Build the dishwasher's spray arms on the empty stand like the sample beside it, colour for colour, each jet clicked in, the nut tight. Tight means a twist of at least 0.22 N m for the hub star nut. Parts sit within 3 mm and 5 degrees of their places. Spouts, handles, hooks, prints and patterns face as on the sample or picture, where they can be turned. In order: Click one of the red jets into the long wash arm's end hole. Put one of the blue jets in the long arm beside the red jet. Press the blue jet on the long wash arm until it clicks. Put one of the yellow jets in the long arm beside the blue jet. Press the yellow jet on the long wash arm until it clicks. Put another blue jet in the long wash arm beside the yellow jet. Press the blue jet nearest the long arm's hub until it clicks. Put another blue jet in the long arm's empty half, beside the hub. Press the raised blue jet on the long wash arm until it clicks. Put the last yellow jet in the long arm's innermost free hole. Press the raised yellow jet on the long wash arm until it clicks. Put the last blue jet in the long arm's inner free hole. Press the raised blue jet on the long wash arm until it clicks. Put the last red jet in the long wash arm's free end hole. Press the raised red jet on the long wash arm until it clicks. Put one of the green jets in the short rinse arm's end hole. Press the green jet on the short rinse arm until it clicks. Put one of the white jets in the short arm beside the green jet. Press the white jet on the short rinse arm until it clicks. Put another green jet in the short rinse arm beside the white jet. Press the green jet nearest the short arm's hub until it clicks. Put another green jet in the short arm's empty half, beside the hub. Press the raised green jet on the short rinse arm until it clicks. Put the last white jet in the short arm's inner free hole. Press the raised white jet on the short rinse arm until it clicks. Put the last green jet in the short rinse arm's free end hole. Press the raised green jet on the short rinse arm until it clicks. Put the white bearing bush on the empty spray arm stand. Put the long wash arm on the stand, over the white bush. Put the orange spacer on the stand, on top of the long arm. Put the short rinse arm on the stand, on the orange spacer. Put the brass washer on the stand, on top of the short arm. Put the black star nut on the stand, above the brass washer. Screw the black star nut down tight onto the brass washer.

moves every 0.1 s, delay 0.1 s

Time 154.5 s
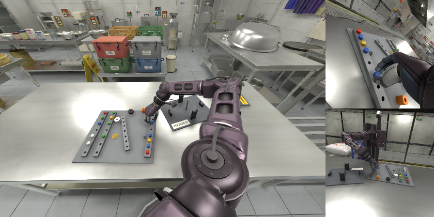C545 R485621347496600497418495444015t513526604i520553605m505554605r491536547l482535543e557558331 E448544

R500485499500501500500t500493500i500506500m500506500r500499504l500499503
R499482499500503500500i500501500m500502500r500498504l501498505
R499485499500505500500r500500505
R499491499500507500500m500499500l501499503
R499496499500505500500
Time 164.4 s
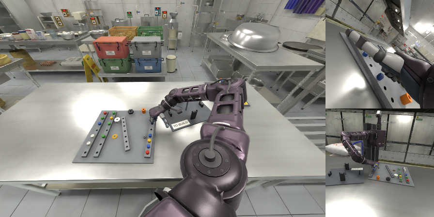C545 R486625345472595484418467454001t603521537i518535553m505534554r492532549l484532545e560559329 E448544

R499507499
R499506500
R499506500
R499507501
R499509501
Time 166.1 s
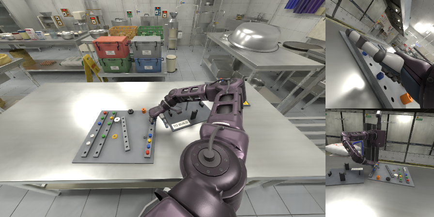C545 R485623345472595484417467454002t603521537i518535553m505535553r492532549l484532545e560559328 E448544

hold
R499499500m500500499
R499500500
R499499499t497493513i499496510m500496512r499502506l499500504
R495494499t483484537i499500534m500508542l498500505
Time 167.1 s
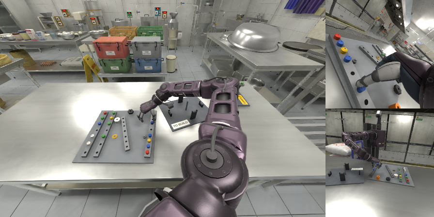C545 R472617347476596487415473456046t530499604i520557605m505557605r491534555l482532550e556559331 E448544

R444503509503504494500t491508500e451499517
R444502509503505493500t498508499e447500514
R445503509504505493500t499509499e446501510
R446503509504504494500t500512500e444500506
R447503509504504494500t500506499i500497499m500497499e441500502
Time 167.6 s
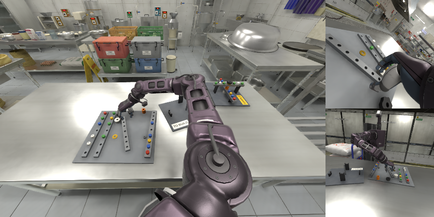C545 R444619352488599493409486461034t512511604i520558605m505558605r491534555l482532550e529559339 E448544

R448503508503504494500t502521495i499489497m499490496r500500498l501501498
R459504506503504495500t500504500i500499500m500499500r500500501l501500500
R472506504502503497500t501517496i499494499m500494498r500500499l501501499
R486510502t499495502i501507501m500506502r500500501l500500501
R496512500501500500500
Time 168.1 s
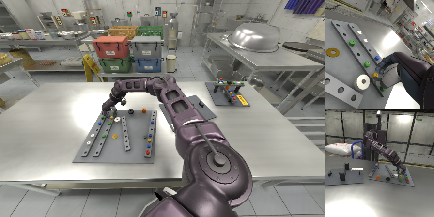C545 R423621356496600498406495467010t513529602i519552604m505552603r491534555l482533549e503561337 E448544

R500508500i501506501
R501502499
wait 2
Rt500499500
hold
R500499499
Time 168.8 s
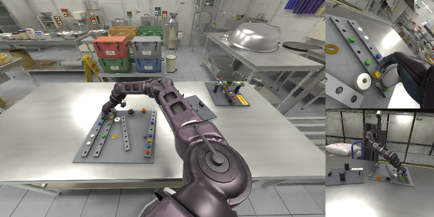C545 R423624357496600498406496466024t512521604i520558605m505558605r491534555l482533550e501563337 E448544

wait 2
Rt500504500i500496500m500495500
hold
Rt500504500i500495500
Rt500504500i500495500m500495500
Ri500495500m500495500
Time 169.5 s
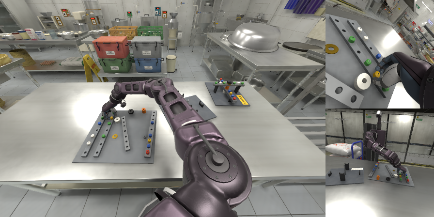C545 R422624357496600498406496466016t512525604i520554605m505553605r491534555l482533550e501563337 E448544

Rt500503500i500495500
Rt500499500i500495500m501500500
Rt500504499i499498499m500498499
R501499499t501513496i498495498m500493497r500500498l500500498
Rt502518494i498494497m499491496l501500498
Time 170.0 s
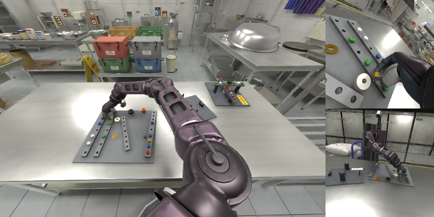C545 R422624357496600498406496466011t512526604i520549605m505550605r491534555l482533550e501563337 E448544

Ri499493497r500500497
Ri499492497l501501498
R500498498r500500498l501500498
R501493498r500500498l500500498
R504488498r500500498l500500498
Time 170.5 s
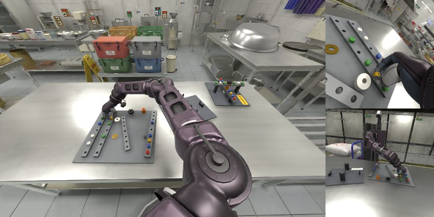C545 R423624356496600498406496466009t513528604i520549605m504549605r492534552l483533547e501563337 E448544

R513487499
R523489498t501515495r500500498l500500498
R536491497e537488507
R545493496t501516494i498492497m500491496r500501498l500501498
R550495496t502518493i498490496m500490495
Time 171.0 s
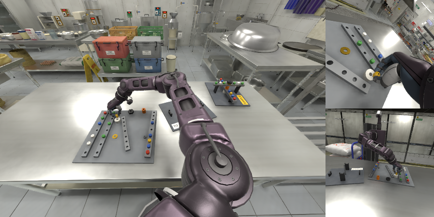C545 R434619356496600499406496467009t513528604i520549605m504549605r492534549l482533544e512558339 E448544

R551496496t502520492i498489496m500489495
R552497497t502521492r500501499l500501499
R551498497t502521491i497489496m500488494
R552499496
R550499496
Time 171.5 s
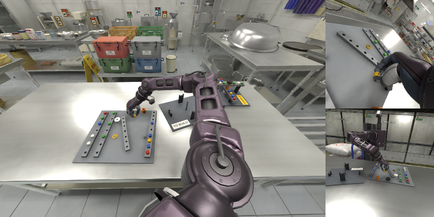C545 R461617355496600499406495467008t513528604i520549605m505549605r492535547l482535543e539556338 E448544

R548499497
R545500497
R534500497
R522501498t501514495i499492497m500492496r500501499
R510501499
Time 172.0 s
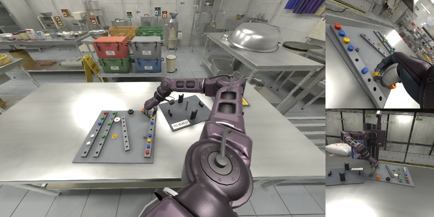C545 R484617354495600499406495466008t513528604i520549605m505549605r492535547l482535543e558556330 E448544

hold
hold
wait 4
R499499500
hold
hold
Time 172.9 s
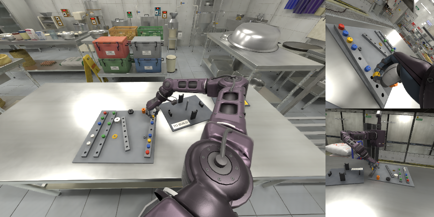C545 R485617354496600498406495466009t513528604i521549605m505549605r492536547l482535542e560556329 E448544

R499500499
hold
R498503499
R498506499
R498507499
R499507499
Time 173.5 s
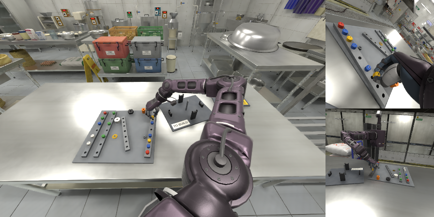C545 R485619354496600498406496466009t513528604i521549605m505549605r492536547l482535542e560556329 E448544

R500508499
R500508500
R500509500
R499509500t501517494i498492497m500491496
R499508499t502519493i497491497m500490496
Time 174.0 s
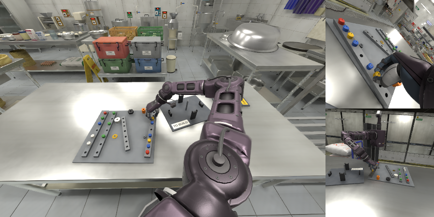C544 R485623355495600498406495466008t513528604i521548605m505549605r492536547l482535542e558557330 E448544

R500506499t502522492i497490496m500489495
R500503499500500499500
R499499499
hold
hold
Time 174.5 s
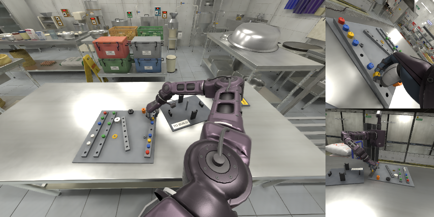C545 R485623354496600498406496467009t512528604i519549605m506549605r492536547l482535542e558557330 E448544

R499498499t501514495i499493497m499492496
Rt500505499i500498499m500497499
R499497499t500499500i500501500m500501500
R500496499t500497500i499503500m500503500
R500493499t500495500i500505500m500505500
R500489499t500490500i500511500m500511499r500499503l500499503
R500485499500499500500t500493500i500509500m500509500
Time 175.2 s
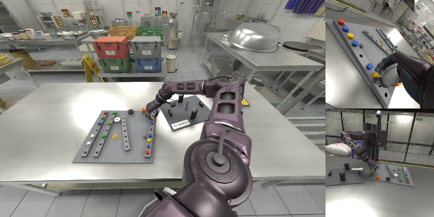C545 R485621354496600499406496467015t512525604i519552605m505553605r492536547l482535542e559557330 E448544

R500482499500497500500m500505500r500498506l501498505
R499485499500494500500i500501500r500499503l500499502
R499491499500493500500r500498503
R499496499r500499503l500500501
Rr500500503
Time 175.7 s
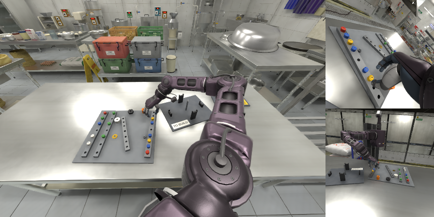C545 R485614354496600498408496460030t512518604i520561605m505561605r492534552l482533547e559556330 E448544

Rl501500503
hold
Rt508492500i498495500m498494500r500499496l501499498
Rt508483501i499493500m498492498
Rt508485501i499490498m499491497l500499497
Rt508488500i500490497m500491496r500499497
